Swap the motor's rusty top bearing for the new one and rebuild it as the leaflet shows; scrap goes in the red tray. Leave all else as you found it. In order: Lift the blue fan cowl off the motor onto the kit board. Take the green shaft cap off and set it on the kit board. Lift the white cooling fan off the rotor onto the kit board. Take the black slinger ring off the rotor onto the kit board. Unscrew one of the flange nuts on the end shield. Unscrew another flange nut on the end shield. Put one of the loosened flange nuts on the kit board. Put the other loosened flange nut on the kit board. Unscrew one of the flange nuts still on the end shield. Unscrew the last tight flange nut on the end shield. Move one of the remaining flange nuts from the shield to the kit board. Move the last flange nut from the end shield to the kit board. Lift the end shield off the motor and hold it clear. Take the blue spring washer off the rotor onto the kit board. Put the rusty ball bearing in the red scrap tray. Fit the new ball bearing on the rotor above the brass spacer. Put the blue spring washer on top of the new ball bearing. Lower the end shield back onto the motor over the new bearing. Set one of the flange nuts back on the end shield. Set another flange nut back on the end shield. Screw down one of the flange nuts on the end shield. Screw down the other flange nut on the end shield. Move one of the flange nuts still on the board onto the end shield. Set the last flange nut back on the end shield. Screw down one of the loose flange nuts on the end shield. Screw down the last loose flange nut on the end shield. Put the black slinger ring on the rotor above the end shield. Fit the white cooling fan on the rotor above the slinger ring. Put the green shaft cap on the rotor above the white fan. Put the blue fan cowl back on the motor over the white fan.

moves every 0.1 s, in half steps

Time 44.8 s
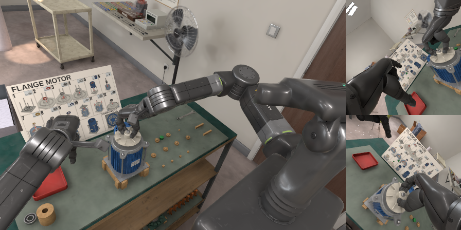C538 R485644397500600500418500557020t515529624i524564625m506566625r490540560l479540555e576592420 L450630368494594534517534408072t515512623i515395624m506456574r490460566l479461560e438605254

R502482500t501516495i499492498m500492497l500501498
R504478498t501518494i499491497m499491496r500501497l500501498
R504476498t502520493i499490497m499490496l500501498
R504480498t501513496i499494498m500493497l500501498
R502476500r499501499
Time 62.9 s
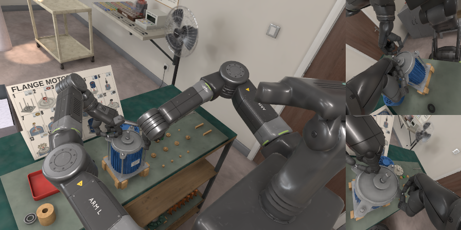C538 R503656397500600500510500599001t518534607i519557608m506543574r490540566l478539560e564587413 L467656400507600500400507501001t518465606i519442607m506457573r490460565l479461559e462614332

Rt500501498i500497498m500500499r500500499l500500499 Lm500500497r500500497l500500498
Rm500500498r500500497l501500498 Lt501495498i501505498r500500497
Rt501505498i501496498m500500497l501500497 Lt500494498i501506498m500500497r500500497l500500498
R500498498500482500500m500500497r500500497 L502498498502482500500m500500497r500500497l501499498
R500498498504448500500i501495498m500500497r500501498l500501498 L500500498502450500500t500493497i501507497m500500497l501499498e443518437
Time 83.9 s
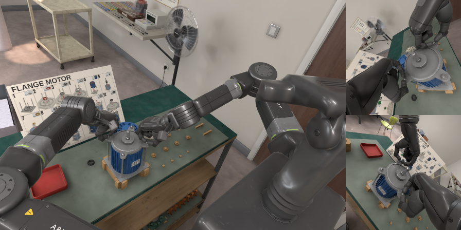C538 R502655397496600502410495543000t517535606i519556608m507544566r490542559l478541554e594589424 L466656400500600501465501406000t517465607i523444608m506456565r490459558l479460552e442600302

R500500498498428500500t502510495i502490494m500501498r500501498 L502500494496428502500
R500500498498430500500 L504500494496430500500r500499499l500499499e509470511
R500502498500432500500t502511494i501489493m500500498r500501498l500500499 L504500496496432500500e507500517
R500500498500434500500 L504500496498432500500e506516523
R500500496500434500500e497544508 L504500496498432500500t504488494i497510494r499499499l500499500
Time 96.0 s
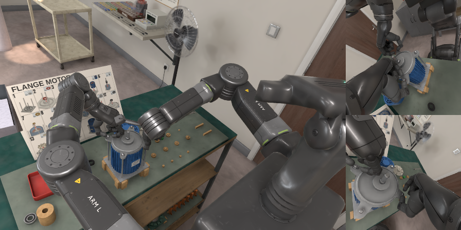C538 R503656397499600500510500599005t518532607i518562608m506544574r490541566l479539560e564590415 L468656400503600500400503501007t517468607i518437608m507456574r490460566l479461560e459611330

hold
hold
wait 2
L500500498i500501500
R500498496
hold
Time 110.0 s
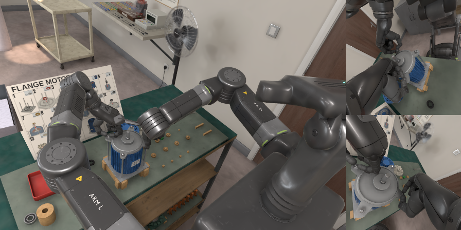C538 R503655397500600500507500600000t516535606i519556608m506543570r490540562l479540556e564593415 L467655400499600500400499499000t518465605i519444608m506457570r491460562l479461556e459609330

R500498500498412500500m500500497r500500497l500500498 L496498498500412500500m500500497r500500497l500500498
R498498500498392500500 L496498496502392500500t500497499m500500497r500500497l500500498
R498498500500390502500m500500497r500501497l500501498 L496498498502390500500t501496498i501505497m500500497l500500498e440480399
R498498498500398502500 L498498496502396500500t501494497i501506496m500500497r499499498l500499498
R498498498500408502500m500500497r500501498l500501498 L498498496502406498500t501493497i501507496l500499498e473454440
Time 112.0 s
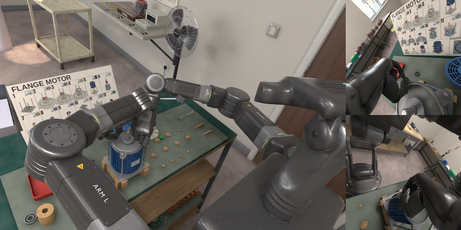C538 R501655396499600499485499401000t517535606i519555608m507544563r490542556l478542551e577615423 L466655398500600500600500493001t515465606i520445608m506455563r490457556l478459551e458592326

hold
hold
L502498498500500500500
hold
hold
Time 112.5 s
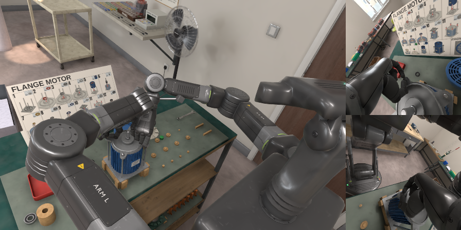C538 R501655396500600499485499401000t517535606i519555608m507544563r490542556l478542551e577615422 L466655398499600501600501494001t516465606i520445608m506455563r490457556l478459551e458592326

L502498500
R502500498502502498500t501507496i501493496r500501500 L502498500500502500500t503492496i500507496
R502500498502510498500t500502499i500498499r500501500 L502500502498510500500t501498499i500502499
R502500500500528500500t500499500i500501500r500499500 L502500504498530500500t500501500i500499500
R502500502500568500500t500499500i500502500r500499500 L500502504498568500500t500502500i501498500
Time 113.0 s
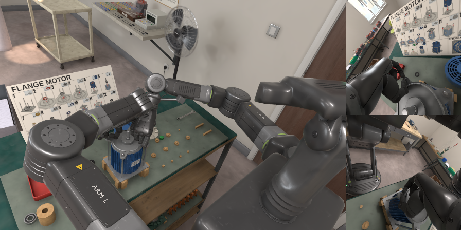C538 R501655396500600499477500403000t517534606i519555608m507544563r490542556l478542551e579615423 L466655399499600500599501485001t516466606i520444608m506455563r490457556l478459551e457592325

R502500502502600500500t501497500i500503500e585490521 L500500502498600500500t500503501i500497500e449496432
R502498502502608500500t500497500i499503500 L498498500498608500500t500503500i500497500
R502496500500602502500i499503500e573460512 L498496498500602500500t500504501i500497500
R502498500500594502500 L500498500500596498500t500501500i499497500m500501504r500502504l500500502e463516437
R502496500500590502500t500501500i500503500m500499503r500499502l500499502 L500498500500592498500t501499500m500501506l500501503e474502448
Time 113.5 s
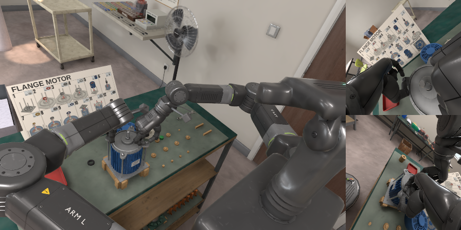C538 R502656397501600500410501456006t517531606i518560608m507544563r490542556l478542551e598608427 L466656399499600499552499415008t516470607i520440608m506455563r490457556l478459551e446593308

R502496500500586500500i500502500m500500506r500499503e518484501 L500496502500588500500i498498500m500500506r500502507l501502506
R504498500500586500500m500500506r500499507l501498505e498508500 L500498500502584500500t501498500m500500506r500500504
R504500498500582500500m500500506l501497504 L500498500502580498500i499500500m500500505r500500504l500500503
R500494498500580500500m500500505l501498505 L500494502502580498500m500501504l500500502
R502498498500580500500m500500504r499500503l500499504 L500498502500580500500m500500502r500500502l500500502e497566512
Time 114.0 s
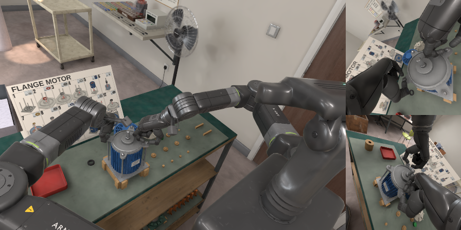C538 R502655397501600499404501527005t517532606i518562608m507544571r491540563l479539557e597607427 L466655400499600500482499402006t517468607i518438608m506456573r490459563l478460557e442598301

R502498498502584500500 L502500500500586500500m500500502l501501502
R504498498502588498500m500500502r500500502 L504500498500590500500m500500501r500501502l500500501
R504498498500596498500e413490481 L504498498500596500500l500500501
R504498496500606498500e398480470 L506498498500604500500
R504498496500610498500 L506498500500610500500
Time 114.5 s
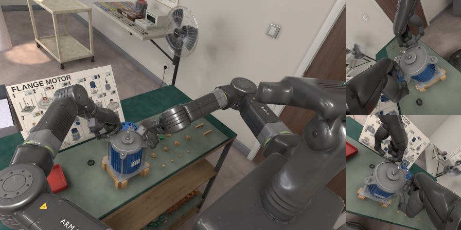C538 R503655397500600499454501589005t517532606i518562608m507544574r490540566l478539559e578604423 L467655400499600500416499446005t517467607i518438608m506456574r490460566l478461559e447610314

R504498494502610498500e402414448 L506498500500612500500
R504500494502584496500e428402452 L506500498498584500500
R504492500502546498500 L506496494500542502500
L502496494
hold
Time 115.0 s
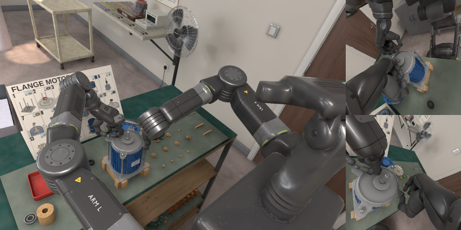C538 R503655397500600500510500599005t517532606i518562608m507544574r490540566l478539559e564592415 L467655400500600500400500501005t517467607i518439608m506456574r490460566l478461560e459610330

hold
Rt500503500i500497500 L500498500498500500500t500497500i500504500
Rt500505500i500495500 Lt500495500i500505500
L502498498i500505500
Rt501498500i501495500 Lt500502500i501505500
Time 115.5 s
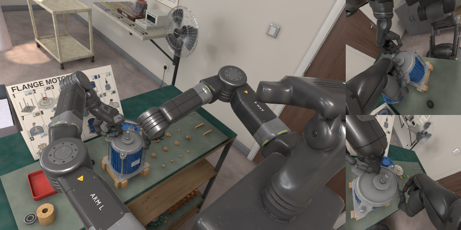C538 R503655397500600499510501600001t517535606i518558608m507544574r490540566l478539559e564592415 L467655400500600499400500501001t517465607i518442608m506457574r490460566l478461560e460610331

Ri501495500 Lt501500498i501503498
Rt500500499i500498499 Lt501495496i501506496m500500498r500500498l501500498
Rt500503498i500497497m500500498r500500499l501501499 Lt501489494i501509494m500500497r500500497
Rt500505498i500496497m500500497r500500497l501501498 Lt501490495i501508495m500500497l501500497
R500498498500490500500i500497499m500500497l501500497e502484496 L500498496502490500500t501489495i502510495m500500497r500500497
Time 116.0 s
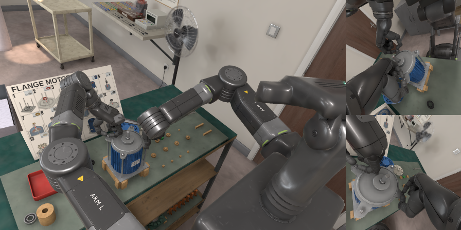C538 R503655397500600499510501599000t518535606i519556607m507544573r490540565l479539558e564592415 L467655400500600499400500501000t517465606i519444607m506456571r490460563l479461557e460610331

R500498500500454500500m500500497r500500497l500500498e532464506 L498498498502454502500m500500497r500500497l500500498
R500498500500416500500i501496499m500500497r500501498l500500498 L498498498500416502500m500500497l500500498
R500498500500396500500t501505499i501495498m500500497 L496498498500396500500t502489494m500500497r500500497l500500498e428498398
R498500500500390500500t501506498i501494497r500501498l500501498 L496498498502390500500
R498500500500396502500 L498498496502396500500m500500497r500500497l500499498e455468414
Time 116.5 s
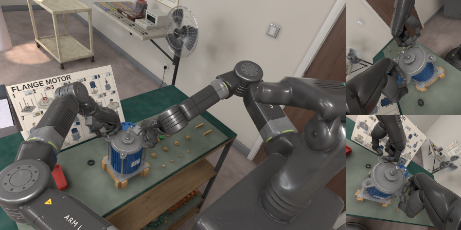C538 R503655397501600500444501583000t517535606i519556608m507544569r490541561l479540555e580588421 L467655401498600499422498438000t516465606i519445608m507456567r491460560l479461554e446610312

R498500500500408502500t501507497i501493496m500500498r499501498 L500498496502406498500
R500500498500416502500 L500498496502414498500m500500497r499499498l500499498
R500500498500418500500t501508496i501492495m500500498r500501498l500500499 L502498496502418500500e494444471
R500500498500420500500 L502498496502422500500
R500500498498422500500t502510496i502491495m500501498l500501498 L502500496502422500500m500499499r500499499l500499499e506466502
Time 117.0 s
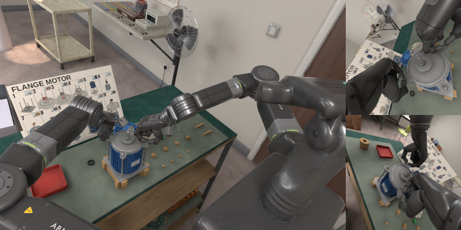C538 R502655397501600500402501520000t517535606i519556608m507544566r490542559l478540554e597592425 L466655400500600499487499401000t516465606i519445608m507456564r490459557l478459552e442597301

R500500498498424502500 L502500496500422500500
R498500498500424502500t502511495i502489494m500501498r499500498 L504500496500422502500
R498500496500424500500e491556507 L504498498500422502500r500498499e510486521
R500500496500420500500e477590508 L504500498500420502500
R500502494498408500500e458612501 L504500498500408502500e535490563
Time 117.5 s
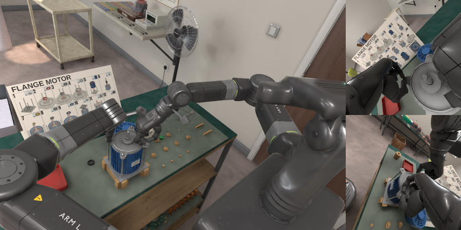C538 R501655397500600501411500454000t517535606i522555608m507545564r489542557l478541552e597603426 L466655399500600500553500415000t516465606i519445608m507455563r490457556l478458551e445594307

R502502494498396498500e431600491 L504500498500396502500
R502502494498386498500 L504498500500386502500
R502502494500382500500t502511494m500500499r500501499l500500499 L506500498500382502500e565508591
R504502494500416500500 L506500500500416502500
R504502496500462500500 L504500502498462502500t505489495
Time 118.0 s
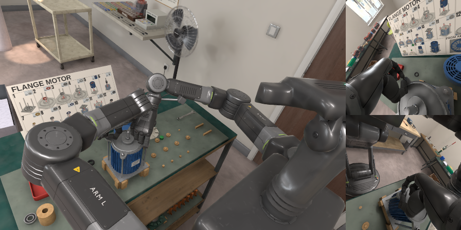C538 R501655396500600499481499402000t517535606i522555608m507545563r490543556l478542551e578617423 L466655398500600500599500489000t516465606i519445608m507455563r490457556l478458551e457593325

hold
hold
hold
R502498500500500500500 L502498500500500500500
Rt503511494
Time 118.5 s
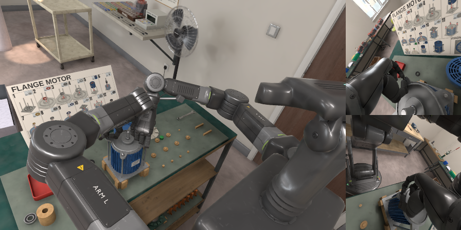C538 R501655396499600499485499401000t517535606i522555608m507545563r490543556l478541551e577617422 L466655398500600500600500493000t517465606i519445608m507455563r490457556l478458551e458593326

hold
hold
R502498498500500500500 L502498498
hold
Rt504512493
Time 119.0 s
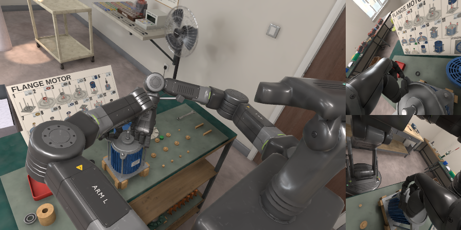C538 R501655396499600499485499401000t517535606i522555608m507545563r490543556l478541551e577617422 L466655398500600500600500493000t517465606i519445608m507455563r490457556l478458551e458593326

hold
L502498498
hold
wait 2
R502500498502508498500t503510494 L502500502500508500500t503490495i502508495
R504502498502522498500t501505498i499495497 L502500504500522500500t501495498i500504498
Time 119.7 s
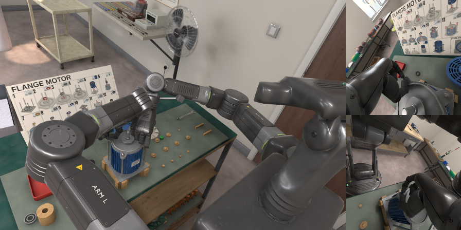C538 R501655396500600499483499401000t518535606i522555608m507545563r490543556l478541551e577617422 L466655398500600499600500492000t517465606i519445608m507455563r490457556l478458551e458593326

R504502500502560498500t500499500i500501500 L500500506500560500500t500501500i499500500
R504502502500596500500t500499500 L499500508500596500500i499499500e453496436
R504502504500610500500t501498500i501503500 L500500504500608500500t501502500i500498500e446502422
R504500502500606500500t501497500i501503500 L500500502500606500500t501503501i500497500
R502498502500600502500t500496500i500505500m500500501r500500501l500500501 L498500500500602500500t501504501i500497500e459514431
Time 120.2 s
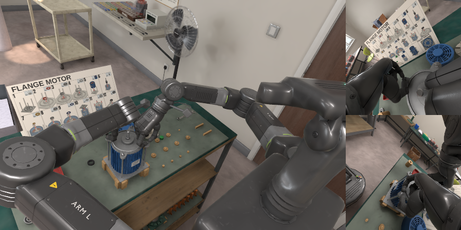C538 R502655397502600500420501439003t519533606i522558608m507545563r490543556l478541551e594615426 L466655399499600499568500426003t517467606i519443608m507455563r490457556l478458551e447594311

R502498500500594502500t500499500i500504500 L498500500500596498500t500502500i500497500m500500501e472506446
R502498498500590502500i500504500 L500498500502590498500i499497500m500501504r500501502l500501501
R502498498500586500500i498502500m500499505r500498503l501498503e498492500 L500496500502586498500t500499500m500500506r500502506l500501503
R502496498500582500500t499501500m500498507r500499503l501499503 L500496500502582500500m500500506r500501504l500501503
R502498498500580500500i497500500m499499507r501497504l501497504 L500496502502580500500t500499500m500500506r500503504l501502506
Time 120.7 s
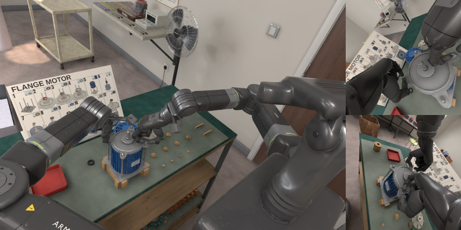C538 R502655397501600500401501513006t518532606i521562608m507544568r490541559l478540554e598611427 L466655400499600499495499400007t518469607i518439608m507456568r490459560l478459554e442597301

R502500498502582500500i498499500m499500505r501497504l501498503 L502500500500580498500m500501505r500502504l500501503e497560508
R502498498502586500500m500500504r500498504l501499503 L502498500500584498500l500500503
R502496498500588500500i499499499r500500502e429490488 L502498498500588500500l500500502
R504496496500596500500r500500502 L504498500500598500500m500500501r500500502
R504498496500604498500i499500500r500501502l500500501e402472472 L506498498500606500500
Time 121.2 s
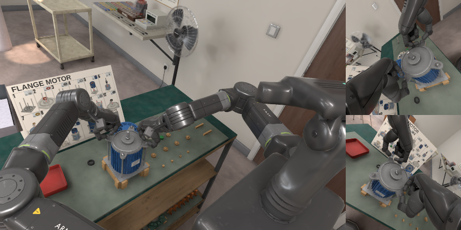C538 R503655397499600499438500578005t517532606i518561607m507543574r490539564l479539558e583610424 L466655400499600499427499431006t518468607i518438608m507457573r490461564l478461558e445610309

R504500494500608496500l500500502 L506500498500610500500r500499501l501500501
R504498496502608496500 L504498498500608500500r500499501
R504500494502584498500e429402456 L506500498500584500500
R504498496502546498500 L506496498500544500500
hold
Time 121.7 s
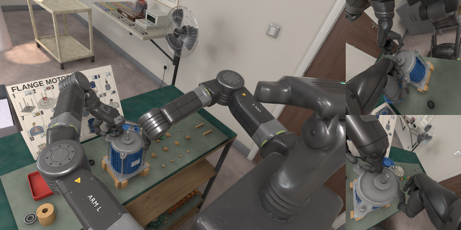C538 R503655397499600501509499600005t517532606i518562608m507543574r490540566l479539560e564595416 L467655401501600500400501501006t518468607i518439608m507457574r490460566l479461559e460611330

hold
hold
hold
hold
Rt500505500i501495500 Lt500495500i501505500
